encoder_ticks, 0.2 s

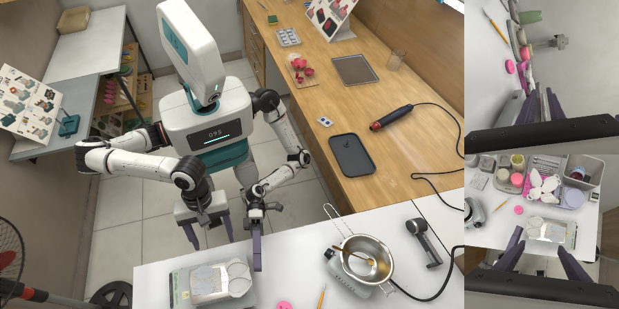R joints 136 22 -111 82 -62 89 61, 515 -116 279, 26 -4 -96, -14 -99 0, 86. L joints 30 19 -56 112 -32 -48 -28, 583 -20 113, 94 -35 0, 0 0 100, 26. Torso joints 202. Base. Camera 781 -63 990, -59 10 -80, 32 94 -12
3594,2296,791,2975,1342,3056,2746,86,2395,2266,1406,3323,1679,1499,1730,26,202,0,0,2048

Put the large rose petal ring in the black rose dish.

3594,2296,791,2975,1341,3056,2746,86,2392,2269,1407,3327,1678,1498,1730,26,202,0,0,2048
